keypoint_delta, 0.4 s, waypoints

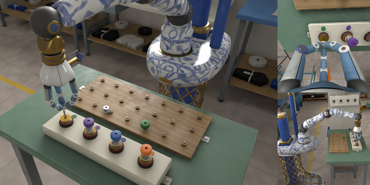R -213 501 582, -1 100 1, 46 1 -89, 11, tips 0 -14 147, 12 6 147, -11 6 147. Base. Camera 1498, 1 62 79, 100 -2 0

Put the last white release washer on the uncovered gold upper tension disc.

R500503499504500490494499509t500515492i480489487m520489486 B500500500
